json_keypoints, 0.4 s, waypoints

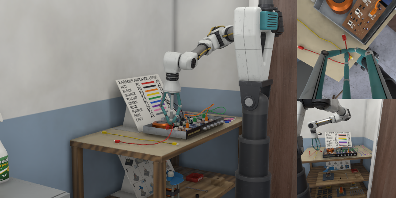R 442 -82 938, 10 -9 -99, -99 -10 -9, 0, tips 0 -3 201, 7 6 201, -5 3 201. Base. Camera -606 1649 1345, 55 -82 -15, -83 -56 0
{"arm": {"points": [430.0, -71.3, 1056.5, 451.9, -81.3, 938.5, 432.1, -83.3, 936.7], "thumb": [0.0, -3.1, 200.5], "index": [6.7, 6.0, 200.5], "middle": [-5.1, 3.0, 200.6]}, "base": [0.0, 0.0, 0.000]}

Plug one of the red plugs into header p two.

{"arm": {"points": [442.1, -74.2, 1043.3, 473.3, -67.4, 926.4, 443.7, -82.0, 922.4], "thumb": [0.0, 12.4, 194.3], "index": [-9.9, -5.8, 193.0], "middle": [13.5, -7.4, 192.2]}}
